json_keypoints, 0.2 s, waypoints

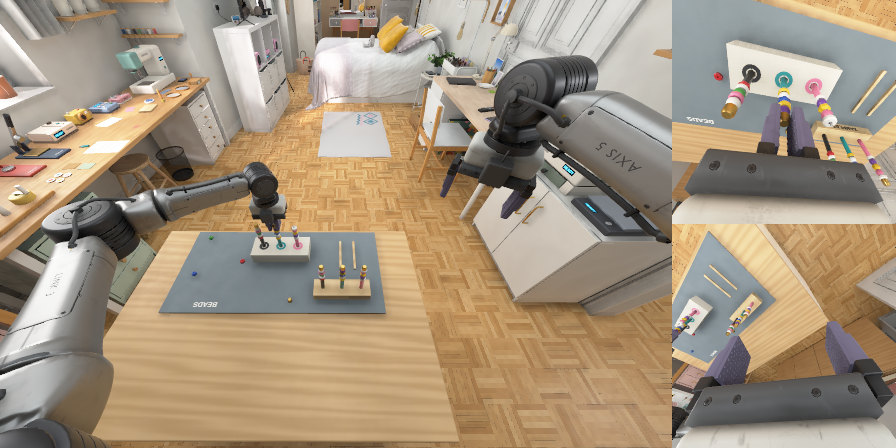R 624 -13 431, 0 0 -100, 0 -100 0, 94. L 523 456 171, 0 0 -100, 55 -84 0, 13. Base. Camera 227 41 705, 56 35 -75, 53 -85 0
{"right": {"points": [623.7, -13.1, 550.7, 623.8, 43.9, 430.7, 623.7, -70.1, 430.7]}, "left": {"points": [522.6, 456.9, 291.0, 531.8, 442.7, 171.1, 513.8, 470.2, 170.9]}, "base": [0.0, 0.0, 0.000]}

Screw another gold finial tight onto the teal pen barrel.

{"left": {"points": [522.6, 456.9, 291.0, 536.0, 436.4, 171.2, 509.7, 476.4, 170.9]}, "base": [0.1, -0.1, 0.000]}
